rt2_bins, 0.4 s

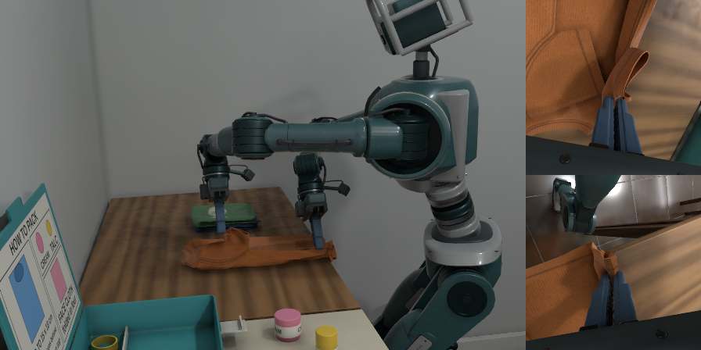R 261 82 36, -22 45 -86, -35 79 50, 4. L 492 150 87, -17 35 -92, -39 84 39, 3. Base. Camera -26 1484 579, 28 -93 -24, -96 -28 -3

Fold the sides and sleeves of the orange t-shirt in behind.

0 130 125 126 142 135 128 255 134 116 119 141 134 129 242 128 128 128
